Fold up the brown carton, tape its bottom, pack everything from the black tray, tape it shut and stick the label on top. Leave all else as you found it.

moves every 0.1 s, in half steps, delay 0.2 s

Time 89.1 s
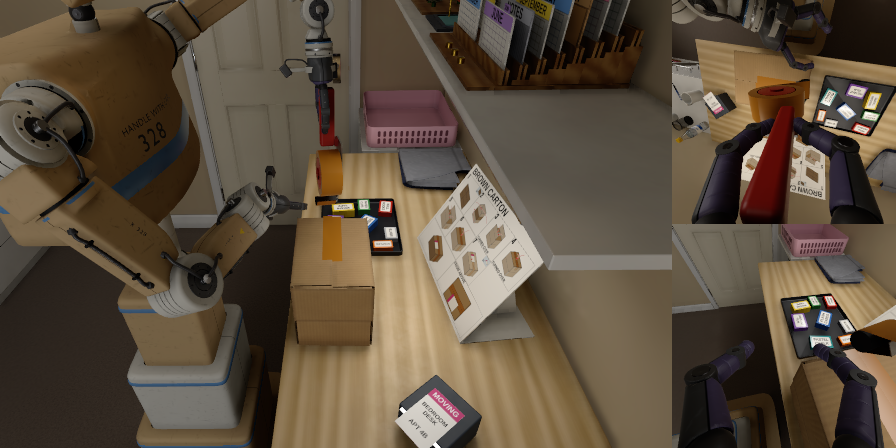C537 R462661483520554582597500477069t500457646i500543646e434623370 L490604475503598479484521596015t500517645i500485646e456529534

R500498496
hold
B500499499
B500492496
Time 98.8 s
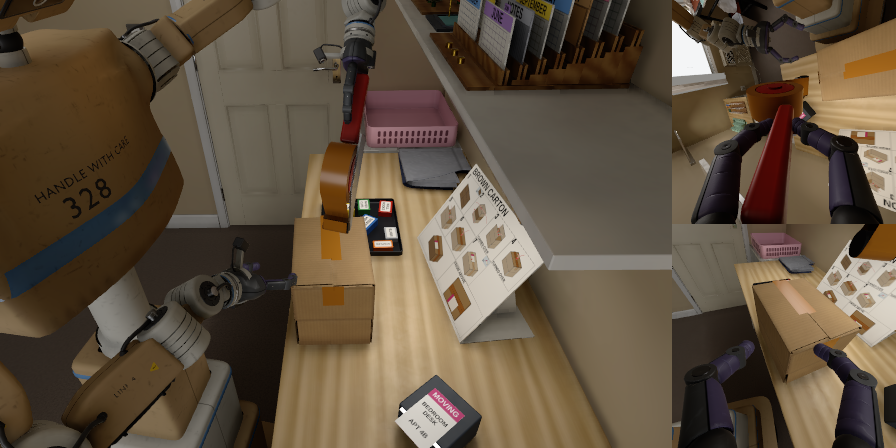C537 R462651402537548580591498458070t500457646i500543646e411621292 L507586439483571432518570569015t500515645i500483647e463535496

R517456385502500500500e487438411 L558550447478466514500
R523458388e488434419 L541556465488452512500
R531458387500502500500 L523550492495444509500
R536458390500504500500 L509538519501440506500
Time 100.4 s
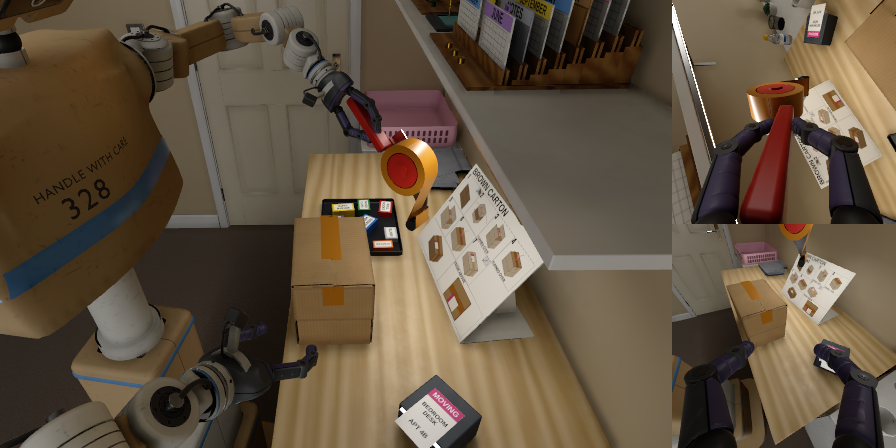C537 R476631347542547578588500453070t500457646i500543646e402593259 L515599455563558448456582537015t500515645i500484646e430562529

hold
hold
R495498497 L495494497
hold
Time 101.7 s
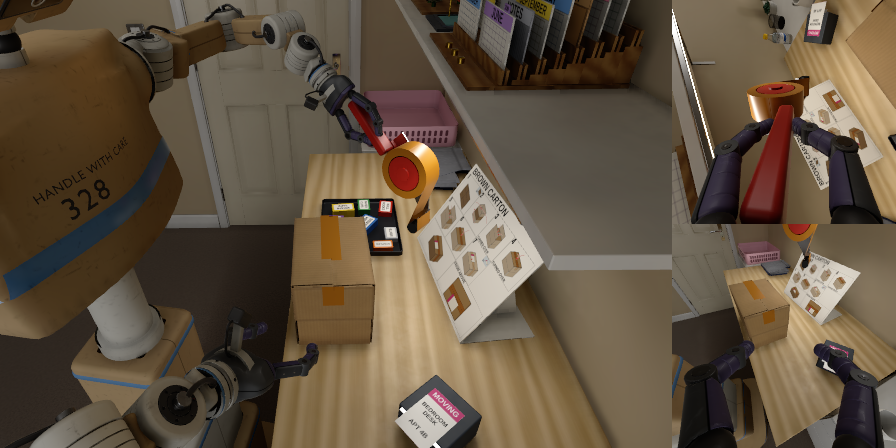C537 R476633351538547580590503456070t500457646i500543646e406596263 L517603455562557446456582536015t500515645i500484646e431564528

R496536596495488509500e566528564 L541602503492506499500
R493536601493490509500 L541602501489508498500
R491536599493492509500 L539594501491514497500
R485536598493496507500 L535576500493526497500
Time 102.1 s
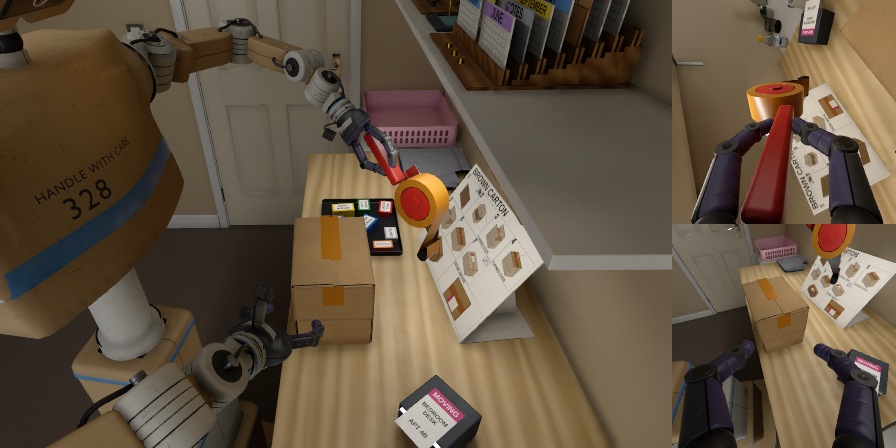C537 R476641371526550582593509465070t500457646i500543646e420603276 L526625456558555440457583534015t500515645i500484646e439573524

R482536596493498505500 L530552499495538497500e570530445
R480534595494500503500 L520520497497548496500
R476534597496500499500 L509496494501554496500
R474534596497500492500e509530578 L496466490503554493500
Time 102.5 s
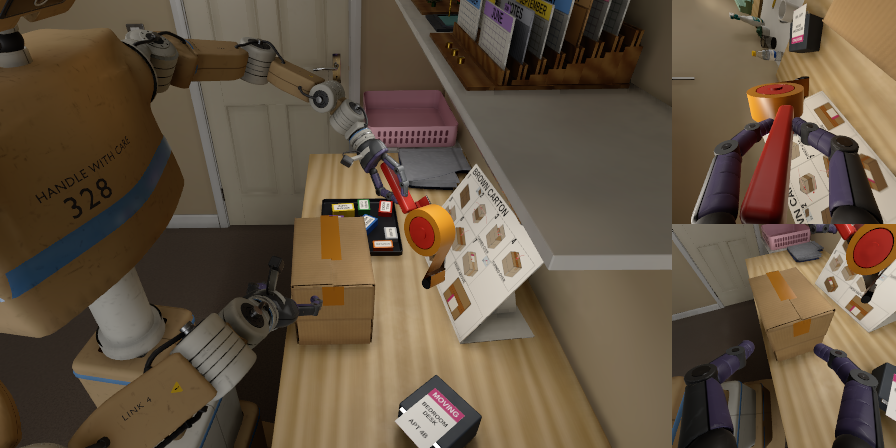C537 R474649392520556581594513468070t500457646i500543646e427610292 L534640456543552426465585539015t500515645i500484646e452579514

R474532594498502488500e501530575 L486440488507554493500
R472528594502504486500e491532575 L471418487511554492500
R472524586502504486500 L458408483513552492500
R479518565502502487500 L445402477517548493500
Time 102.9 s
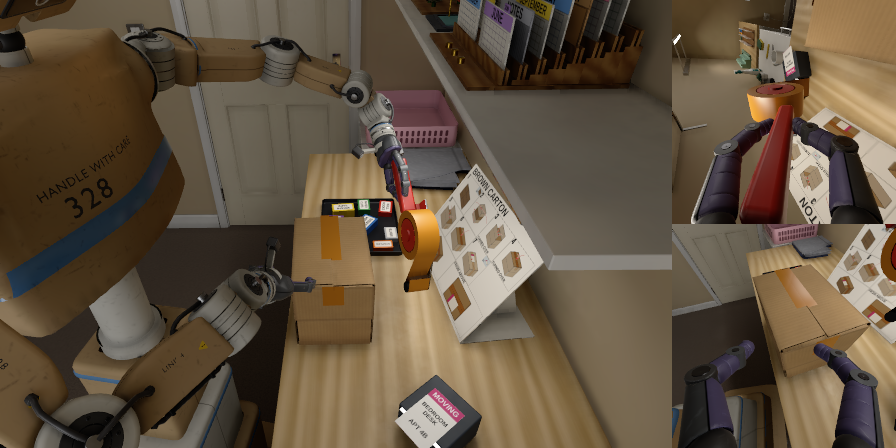C537 R469657413523556580594507468070t500457646i500543646e427617308 L532633454514554417487584553015t500515645i500484646e465569501

R485512541500502490500 L434398471521544494500
R493502516501502494500 L426406462526534496500
R496500503 L416414452530524495500
L410432438536512496500
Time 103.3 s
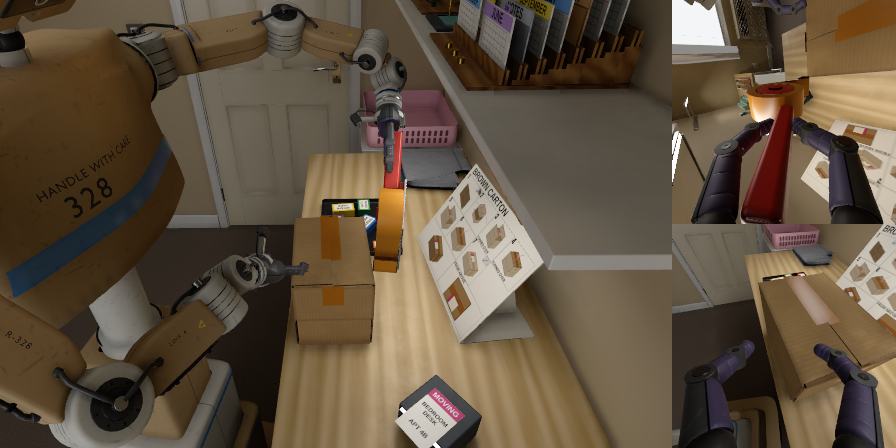C537 R466661426528554580594500467070t500457646i500543646e425620317 L521614450491565425511576564015t500515645i500484646e465548499

L410446426540500497500e475432496
L417466417544488498500
L427482407544480496500
L438494403542474497500
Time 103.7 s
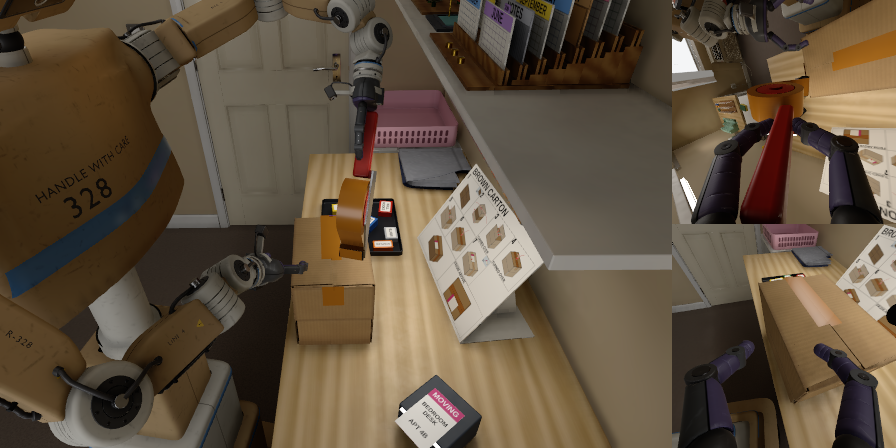C537 R466661426529553580594500466070t500457646i500543646e424620317 L505602437491584446517555582015t500515645i500484646e459534500

L451502407536472498500
L463504427526478499500
L474500454516486499500t500476488i500539475
L486496478508492499500
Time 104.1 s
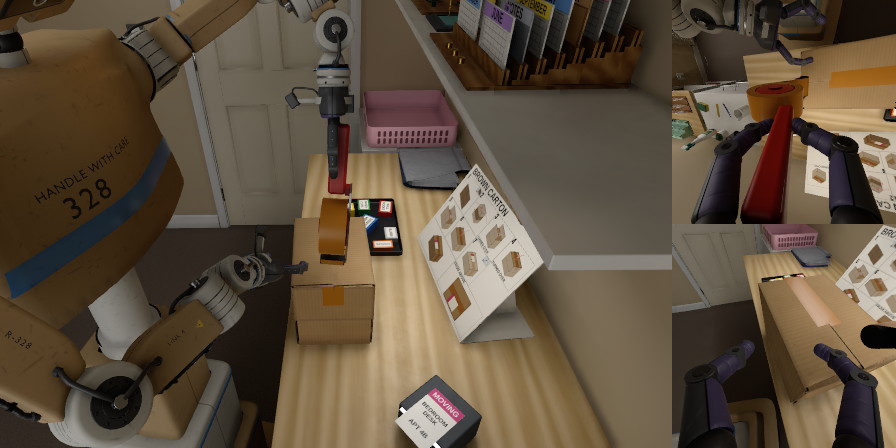C537 R466661425529553580594500466070t500457646i500543646e425620317 L493603418500596473501527596015t500515645i500483646e464526482

L493496493502498500500
hold
hold
L498494498
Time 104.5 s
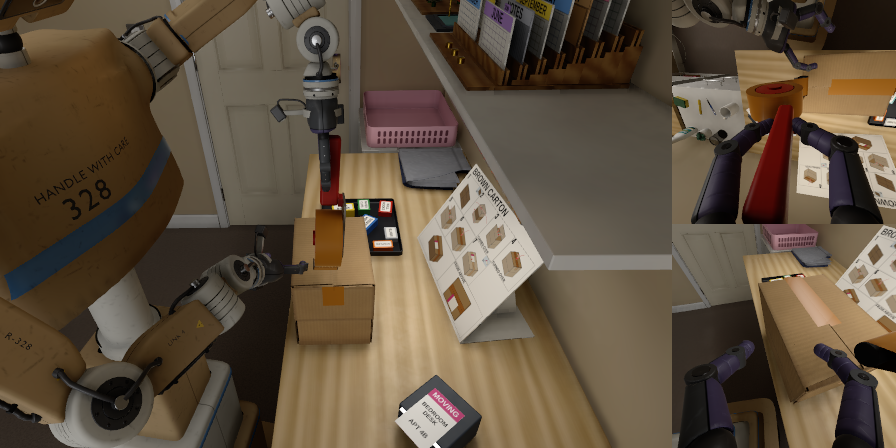C537 R466661426529553580594500466070t500457646i500543646e425620317 L491603414501598479496521598015t500515645i500484646e465524477

hold
R497496496
hold
hold
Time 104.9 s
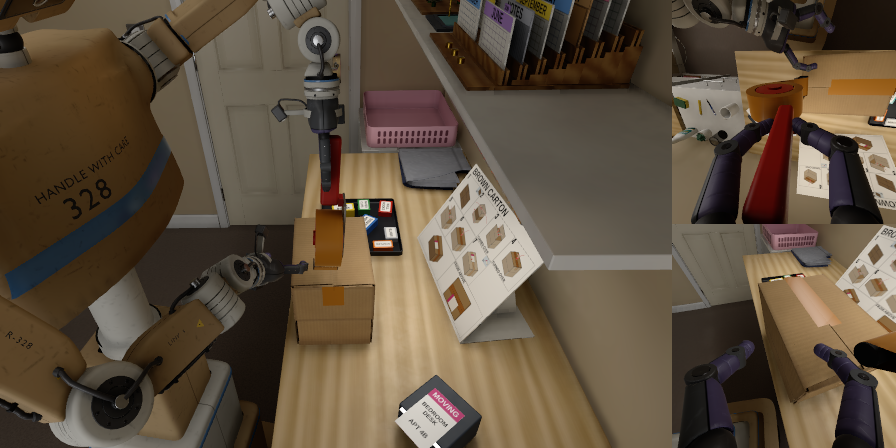C537 R466661426529553580594500466070t500457646i500543646e425620317 L492603414501598479496521598015t500515645i500484646e465524477

hold
R498500498 L497498484502500500500
R498504498 L498502468504500497500
R497510496 L502510443507498493500e510494429
R495516497 L504520428510498490500
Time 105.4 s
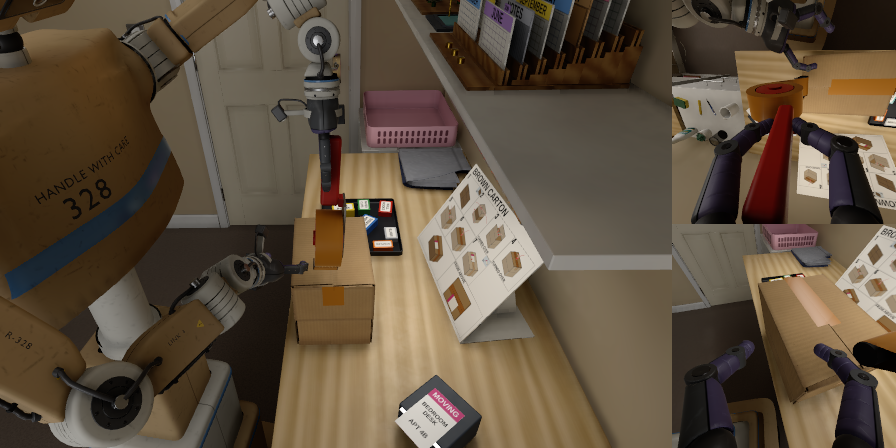C537 R466661426529553580594500466070t500457646i500543646e424620317 L492604413501598480497520598015t500515645i500484646e466524474

R495520497 L503538435510498490500
R496520499 L500552453509498492500
R498520500 L500564476505500495500
R498518500 L499564492504500497500
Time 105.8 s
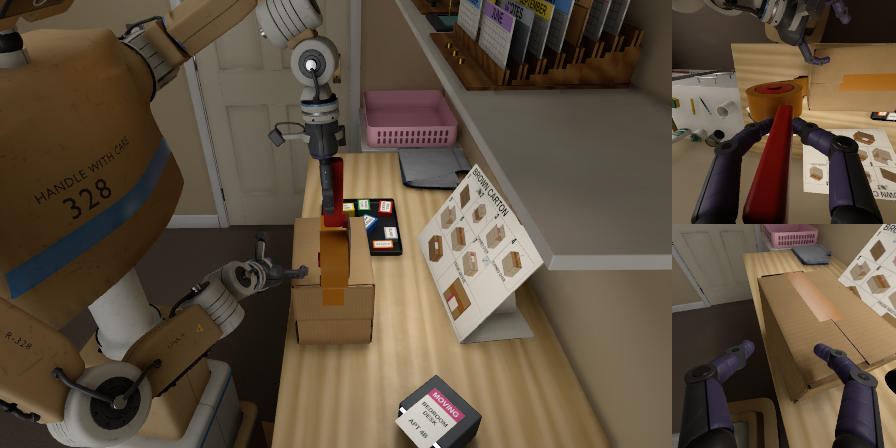C537 R466665425529553580594500466070t500457646i500543646e423621318 L493611400507599488496513599015t500515645i500484646e469526457

R498514500 L498550498502500500500
R496510501 L496532499502500500500
R496510499 L496512501
Ri500499501
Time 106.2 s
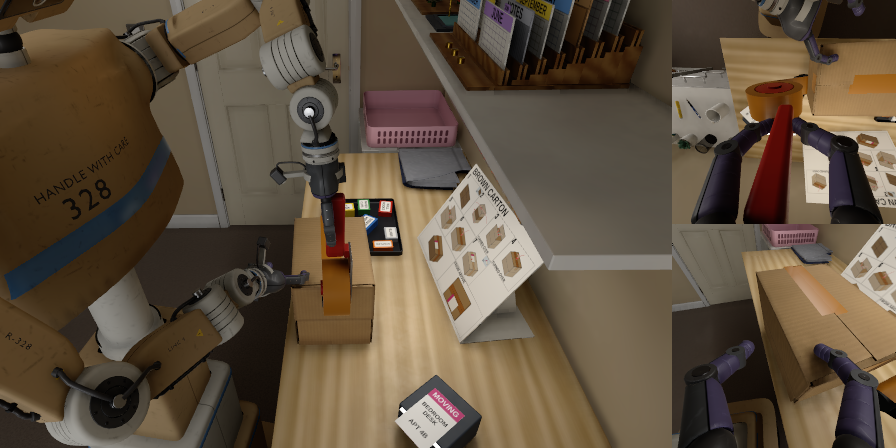C537 R466668425529552580594499466070t500457646i500543646e422622319 L493624398507599491496509600015t500515645i500484646e472533452

hold
hold
Ri500499502
L498496500
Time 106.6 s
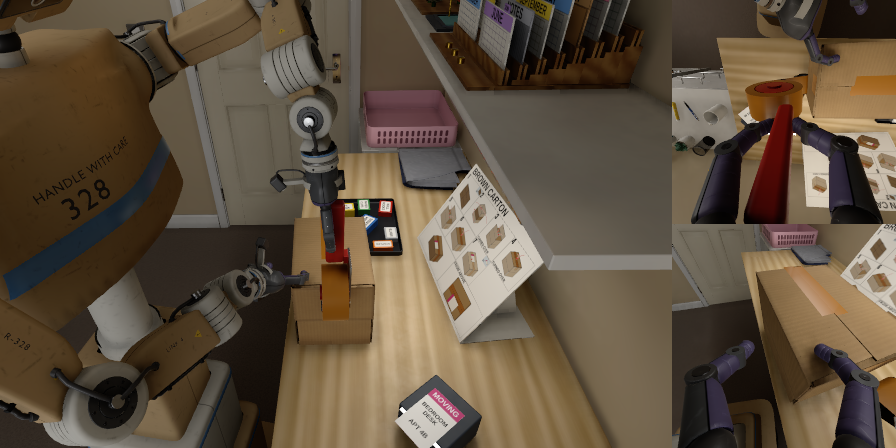C537 R466668425530552580594498466070t500457646i500543646e422622319 L493625398508599491496509600015t500515645i500484646e472534452

Ri500499502 L500496502
hold
Ri500499501
L498496502
hold
L496496503
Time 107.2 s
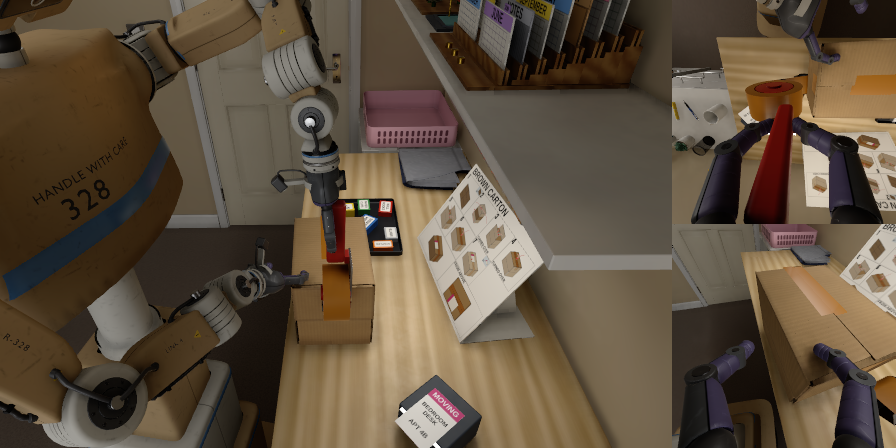C537 R466668425530552580594498466070t500457646i500543647e422622318 L493625398508599491496509600015t500515645i500484646e472534452

L497500507
L496506513
L498512521504500499500
Ri500499500 L496512525508500501500
L496506523516500501500t500476489i500539474e495496472
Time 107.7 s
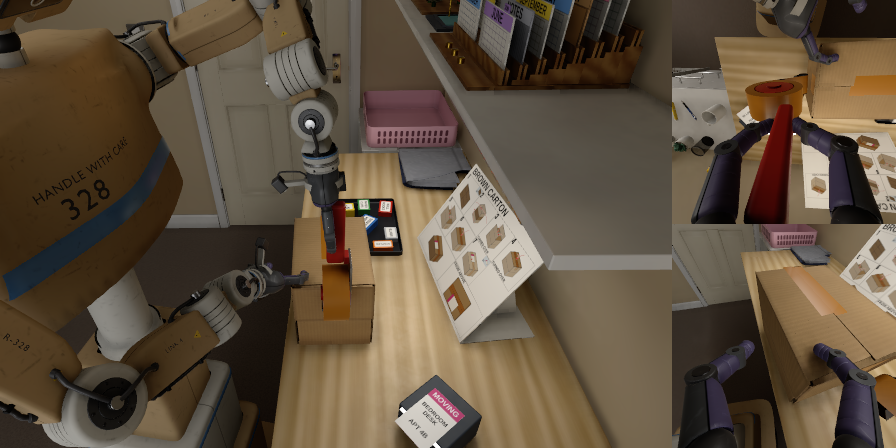C537 R466668425530552580594498466070t500457646i500543647e422622318 L493627400508599492496508600015t500515645i500484646e472535453

L498500521522500500500e490492453
L497496519526500499500e486494444
L497494517524500500500t500473487i500537477e486498446
L496492515518500501500e489498461
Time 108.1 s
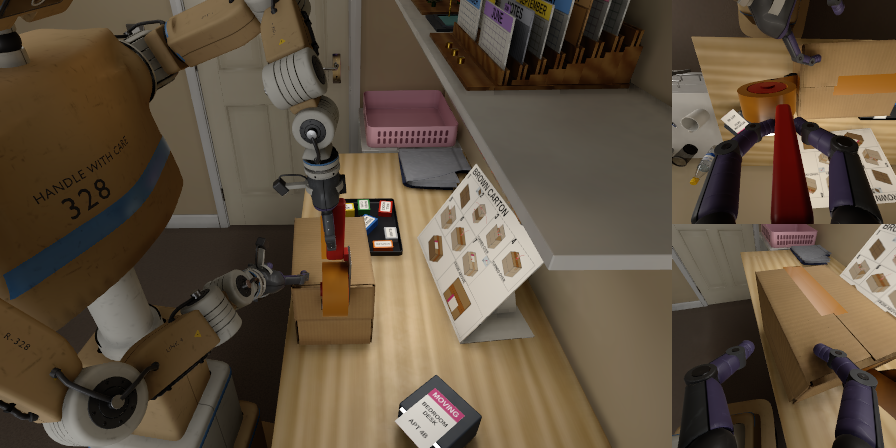C537 R466668425530552580594498466070t500457646i500543646e422622318 L493629405507599507497493600015t500518647i500486644e471534446

L497490517512498500500e492496477
L495482519506498499500
Ri500501501 L496474521500500500500
Ri500502501 L496470525498500500500
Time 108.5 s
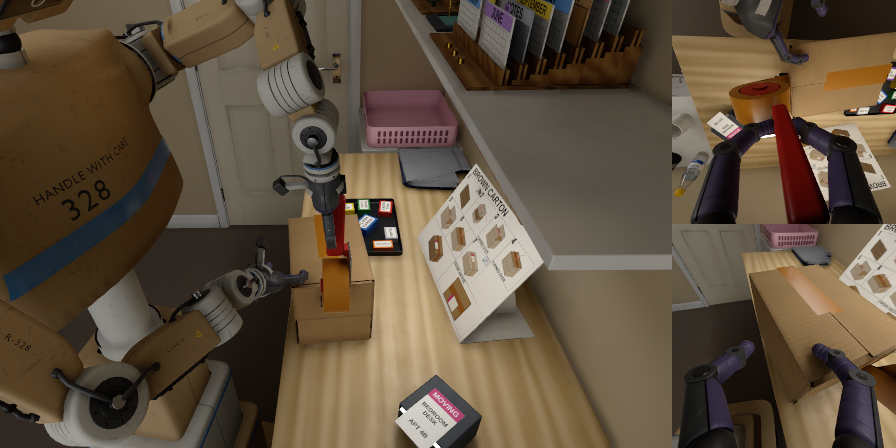C537 R466668426529552580594498467068t500457646i500541646e422622319 L493627407507599512496488599015t500515646i500484645e470533443

L496470525498500500500
L496472521492500499500
L496476515486500498500
Ri500503500 L497482507476500500500
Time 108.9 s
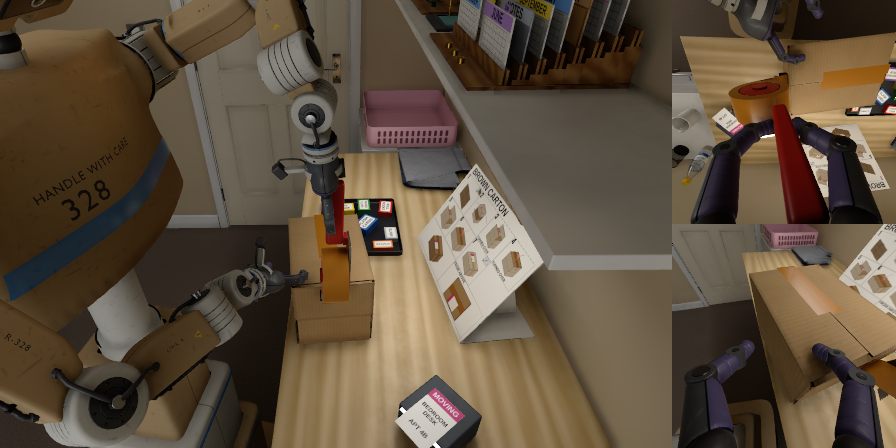C537 R466668426529552580594498467068t500457646i500542647e422622319 L493622410508600505496496600015t500516647i500484645e470529453

L498484498465500500500
L497482507465500500500
L497476519469502499500
Ri500503501 L496474535473502499500
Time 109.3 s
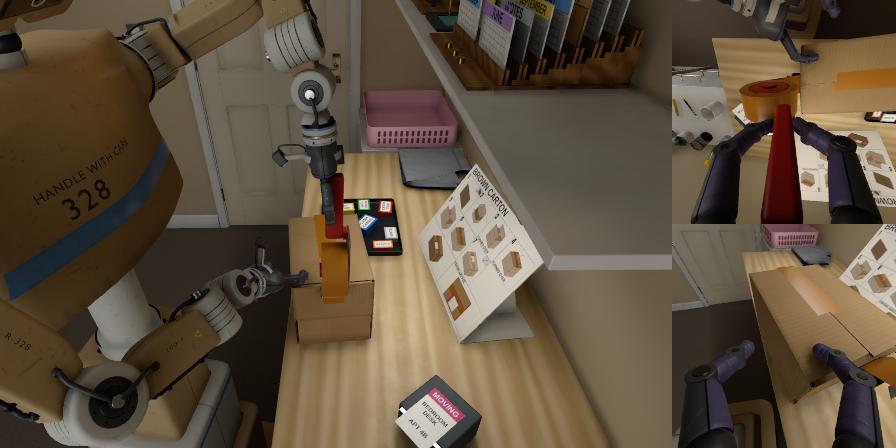C537 R466668426529552580594498466069t500457646i500542646e422622319 L493619411508598483496517598015t500515646i500484646e470531471

L494474548473500499500e471514602
L492482560471500499500e461526612
Ri500504501 L490494569469500499500e450542620
L490504571471500499500
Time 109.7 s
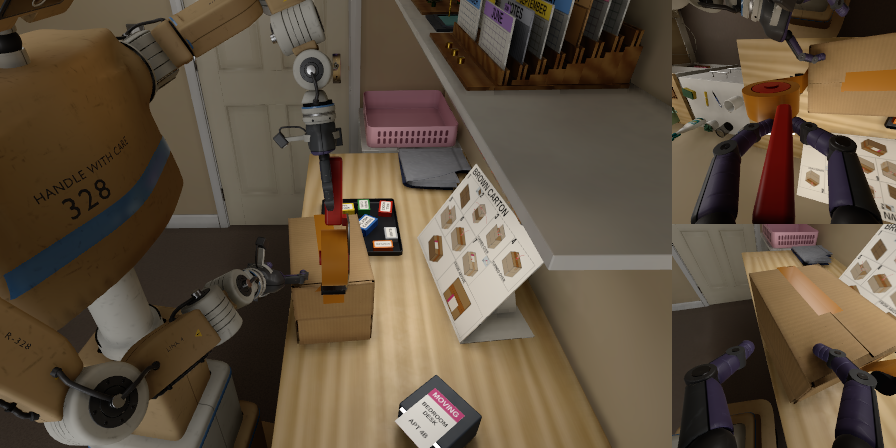C537 R466668426529552580594498466069t500457646i500542646e422622319 L492615420509593464497536593015t500515646i500483646e464534493

L491506566476500500500
L494510550
L496512533502500500500
L496514523508500501500
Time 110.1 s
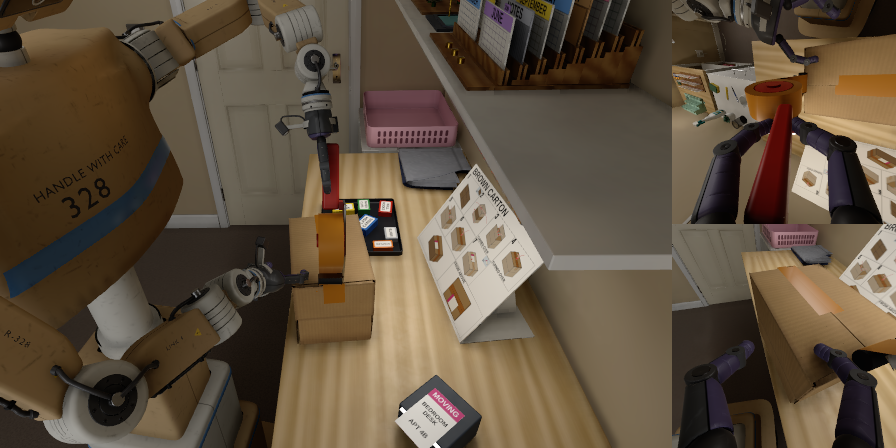C537 R466668426530552580594498466071t500457646i500544647e422622318 L491617433509586450497550586015t500515646i500483646e454544512

L495512519510500500500
Ri500502501 L496510521508500501500
L497504527506500501500
L496500537t500474486i500536479
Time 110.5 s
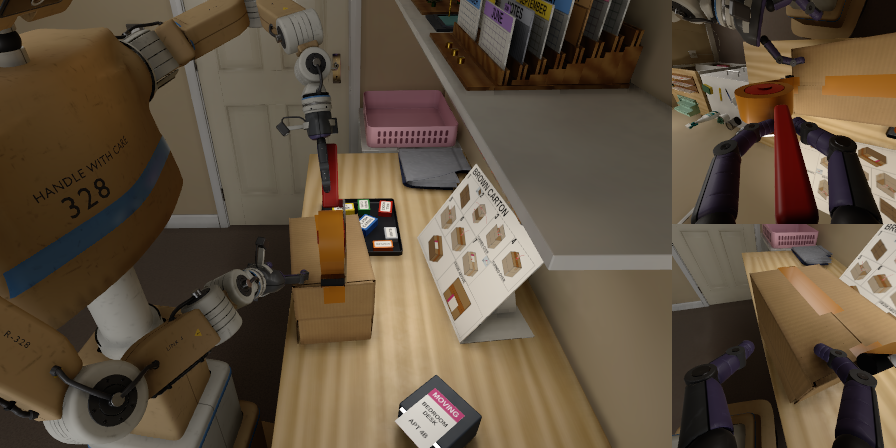C537 R466668426529552580594498467070t500457646i500543647e422622319 L491620438509589455497545589015t500516647i500485645e453544513

Ri500502500 L495500552
L494500560
L496500560
L496500560
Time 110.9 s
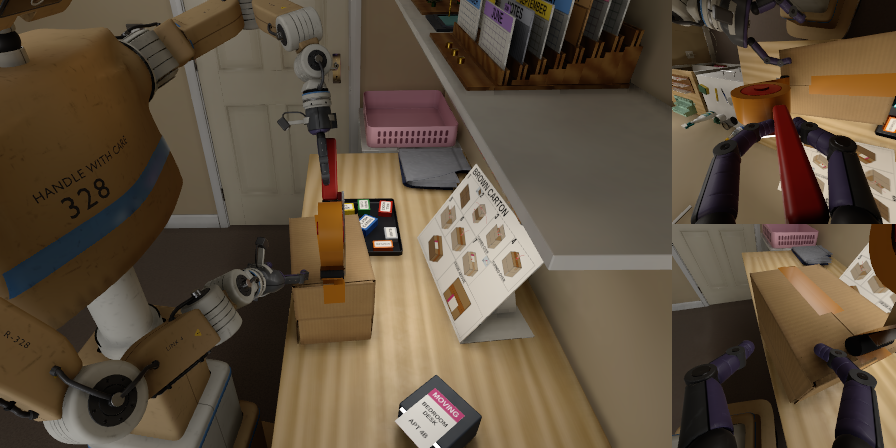C537 R466668426530552580594498466071t500457646i500544647e422622319 L490620448509589455497546589015t500516647i500484645e446547518

Ri500501501 L496500558
L494500560
Ri500501501 L494502558502500502500
Ri500501501 L494502558
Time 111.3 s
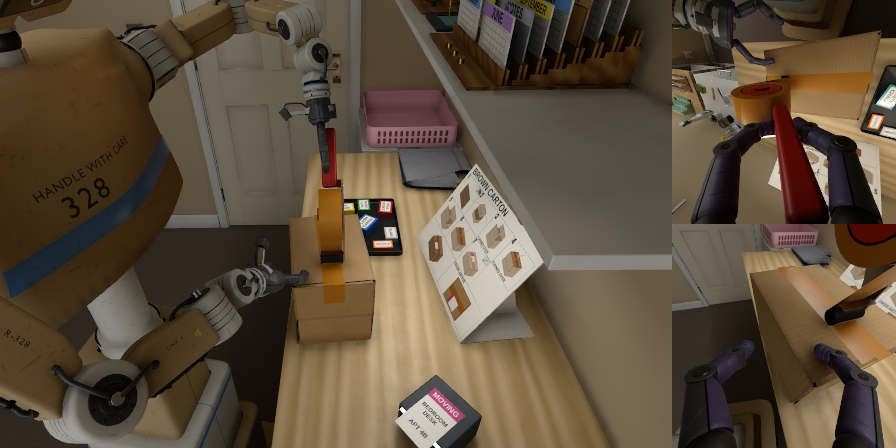C537 R466668426530552580594498466070t500457646i500544647e422622319 L490620461509589454497546589015t500516647i500484645e439551524

L496500558
L496496549502500500500
L496490537498500500500t500473485i500536480
L498472521488500500500
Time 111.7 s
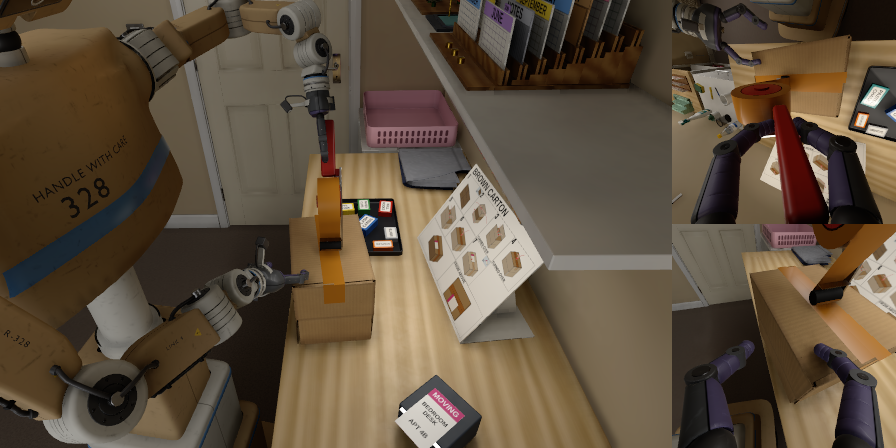C537 R466668426530552580594498466070t500457646i500543647e422622319 L489620473509588453497548588015t500516647i500485645e433554527

Ri500500501 L499450504477500498500
L498430476
Ri500501500 L501418445496500499500t500475486i500539476
L501412423508500501500e535444478
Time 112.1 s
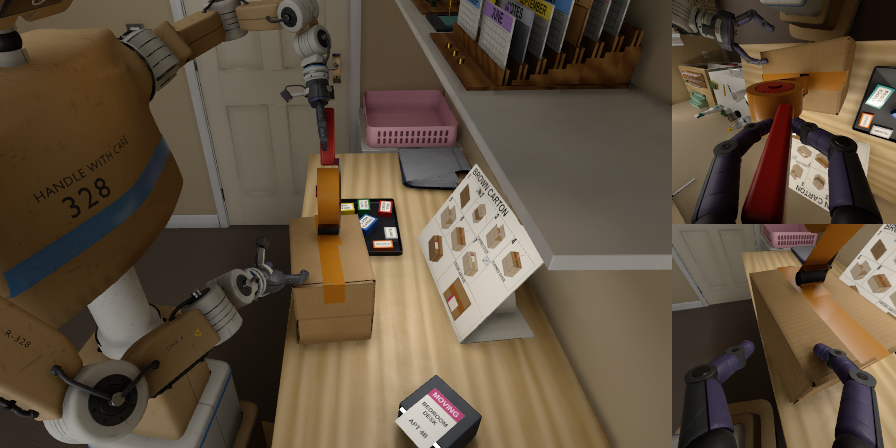C537 R466668426530552580594498466070t500457646i500543647e422622318 L490612474510582444497557582015t500515645i500483646e430556528

R497506494 L501410413516500501500
R497494494 L503412412516500501500
R496474489 L508422417513504502500
R491450473500502502500e510490466 L528446438496512503500
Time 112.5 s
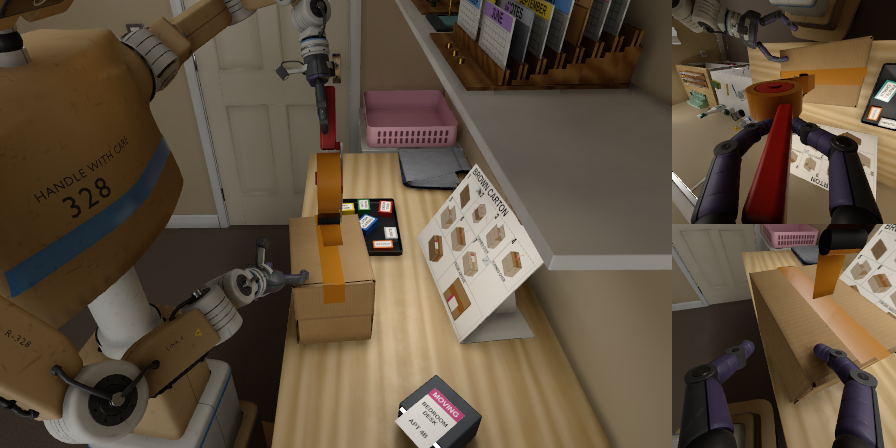C537 R466668426529553580594499466070t500457646i500543647e422622318 L490595457509588453496548588015t500515645i500483646e440541521

R488436451502504502500i500499500e505488444 L550474459479520506500
R485442425504506499500e490490420 L570502482465526508500
R485450403504508499500e477486404 L584520492459526507500
R491456390502508500500e474478399 L591536496456518506500
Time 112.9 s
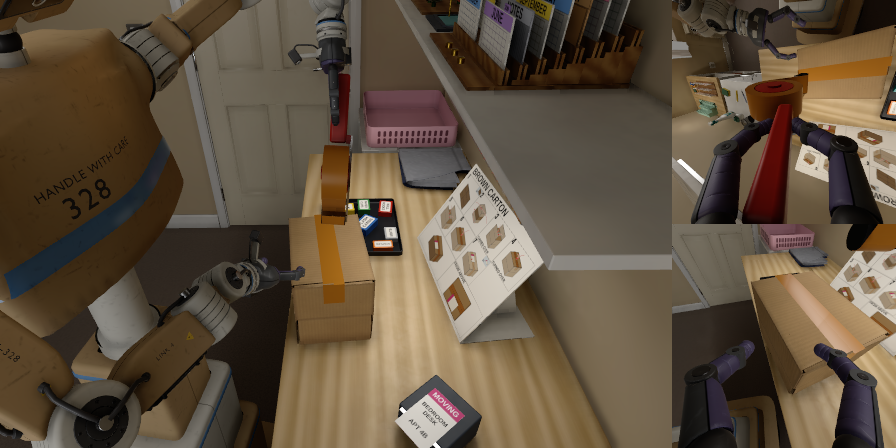C537 R464657416531552579593500463070t500457646i500543647e422620307 L501588447498583444505556582015t500515645i500483646e451535510

R496456383502506498500e474468399 L595546496456508506500
R506456383502506498500e477458404 L591560496460492505500
R513454386502506498500e480450410 L584568495466476504500
R520452391502504498500 L572568494475460506500
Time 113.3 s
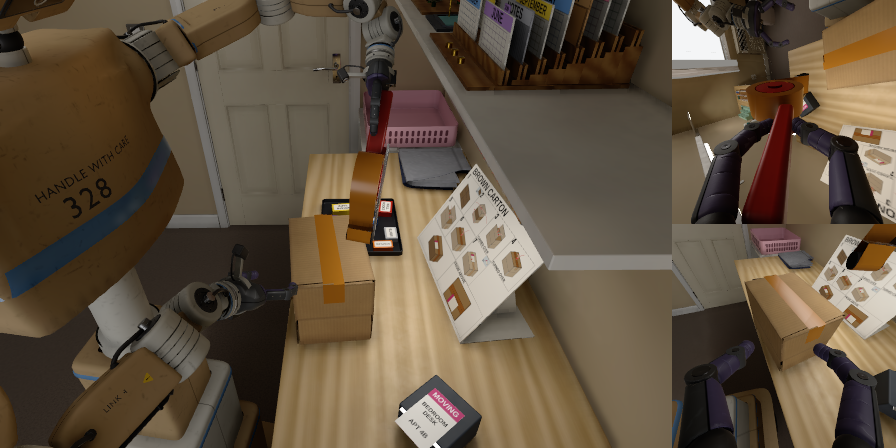C537 R464648392536551578591499458070t500457646i500543647e416614285 L521598446489562423507578562015t500515645i500483646e466544496

R524452390504504497500 L557564492481450507500
R526454390504504499500 L539546491489444508500
R528454390506504499500 L521530494495442507500
R526458394 L500506502501442506500
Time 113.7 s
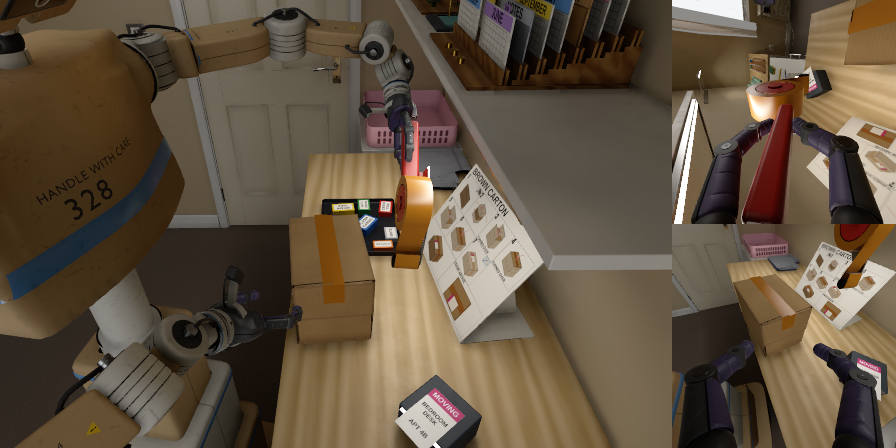C537 R470639369540549577589499455069t500457646i500543647e410602268 L535612443512552416484585550015t500515645i500484646e466563500

R527462398504502499500 L482486511505442503500
R519474424 L459462519506448499500
R511482449 L438450529505454495500
R504490475 L421440538505460493500
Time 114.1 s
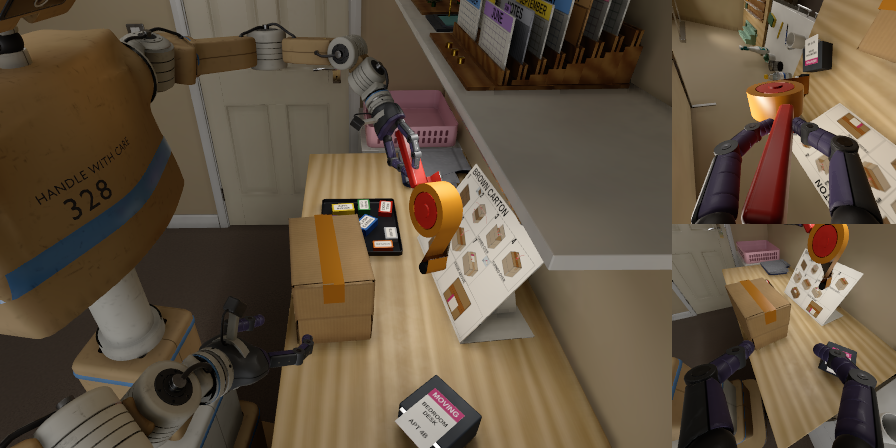C537 R475631349541547578588500453069t500457646i500543647e403592259 L533612445542557429463582544015t500515645i500484646e451570516

R501496492500502500500 L414438541507466491500
L431448534505478493500
L453464522503486495500
R500498498 L477480510
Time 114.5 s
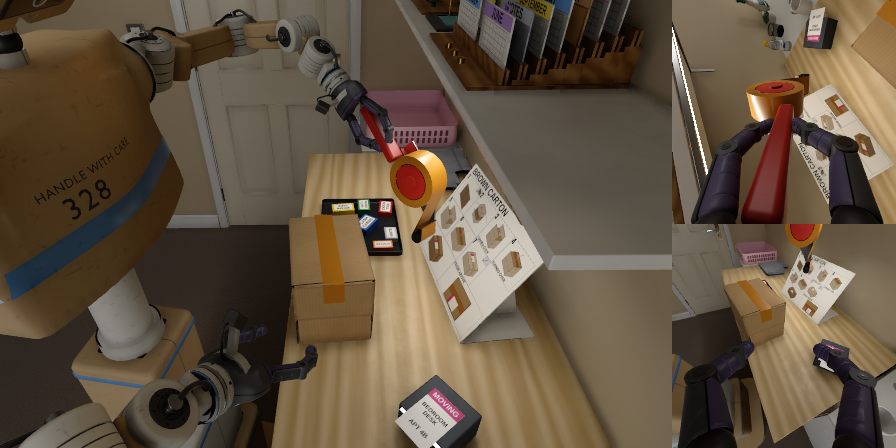C537 R476630346542547578588500453069t500457646i500543647e402590258 L518601454560558445456582538015t500515645i500484646e433564528

L492490501500498498500
hold
hold
hold
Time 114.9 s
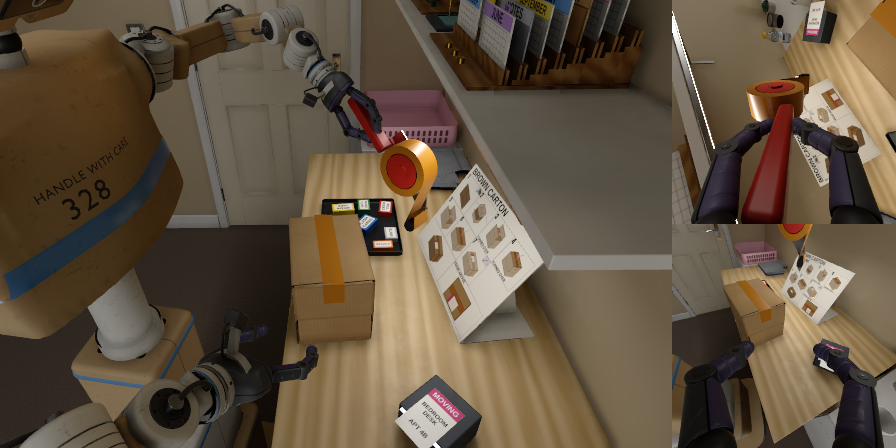C537 R476630346542547578588500453069t500457646i500543647e402590258 L515599455563558448455581538015t500515645i500484646e431563529

L496494499497500496500t500475488
R496498501 L496494499
R496498501
hold
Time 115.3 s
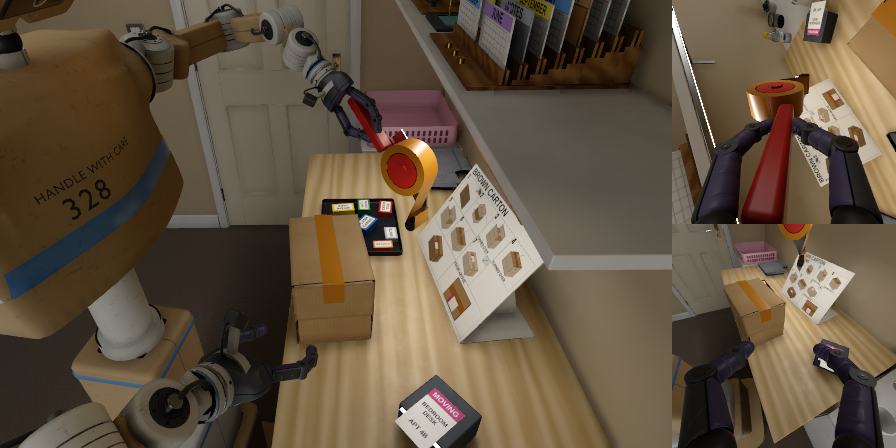C537 R476630346542547578588500453069t500457646i500543647e402591258 L515599456563558448456582537015t500516645i500484646e430563529

hold
L496496499498500498500
B500502500
B499508501
L498494500 B497514502
B496519503
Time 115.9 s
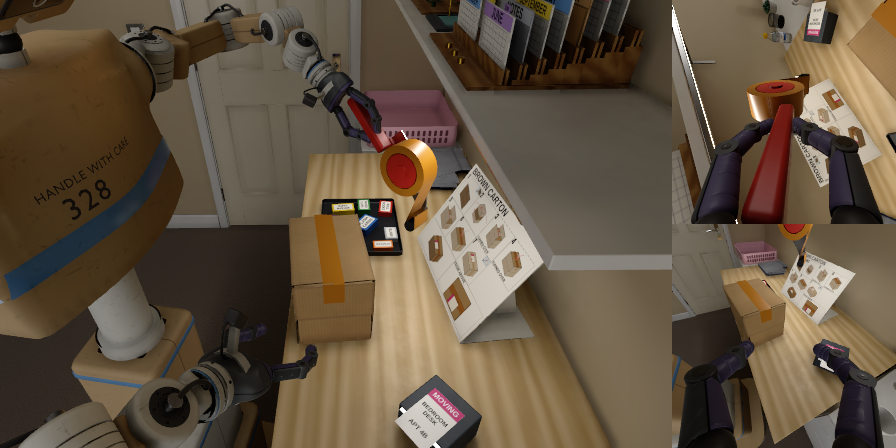C537 R476631347542547578588500453069t500457646i500543647e402591260 L515599456563558448456582537015t500516645i500484646e430563530

B496525504
B495531505
B494536506
B493541507
